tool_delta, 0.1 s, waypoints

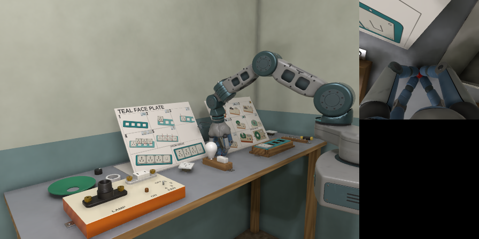R 202 352 1186, 13 98 11, 92 -16 35, 11, tips 0 -14 155, 15 0 156, 0 16 156, -15 0 156. Base. Camera 374, 0 15 99, 100 2 0

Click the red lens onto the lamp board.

R500500500500500500489t500514492i473500482m500473483r527500483 B500500501
